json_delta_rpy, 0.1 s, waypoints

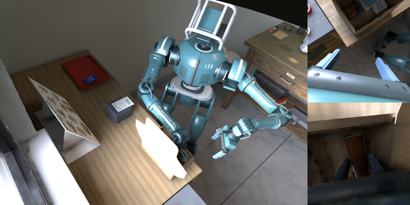R 557 27 879, 19 -11 -98, 91 -37 22, 50. L 453 227 1012, 9 -35 -93, -97 -26 0, 100. Base. Camera 1155 64 1957, -65 -17 -74, -37 92 11

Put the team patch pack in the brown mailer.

{"right": {"position": {"x": -0.1, "y": -0.2, "z": 9.9}, "rotation": {"roll": 0.1, "pitch": -0.1, "yaw": 0.0}}, "left": {"position": {"x": 0.0, "y": -0.1, "z": 0.1}, "rotation": {"roll": 0.1, "pitch": -0.1, "yaw": 0.9}}, "base": {"forward": 0.0, "left": 0.2, "turn_left": 0.0}}
